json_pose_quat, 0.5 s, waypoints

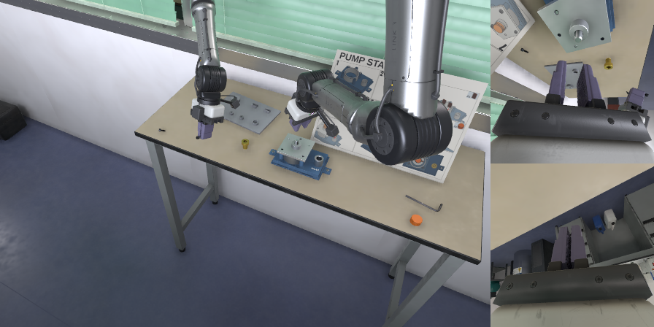R 102 -169 77, 37 11 -92, 2 99 13, 3. L -60 65 149, -17 -28 -94, 93 -36 -6, 19. Base. Camera 624 460 798, -51 -45 -73, -66 75 0
{"right": {"position": [0.102, -0.169, 0.077], "rotation": [0.186, 0.021, 0.980, 0.060], "gripper": 0.003}, "left": {"position": [-0.060, 0.065, 0.149], "rotation": [0.069, 0.811, 0.560, -0.151], "gripper": 0.019}, "base": [0.000, 0.000, 0.000]}

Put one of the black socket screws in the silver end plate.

{"right": {"position": [0.109, -0.104, 0.130], "rotation": [0.414, -0.273, 0.869, 0.002], "gripper": 0.000}, "left": {"position": [0.028, 0.021, 0.175], "rotation": [0.135, 0.659, 0.709, -0.213]}, "base": [0.000, 0.000, 0.001]}
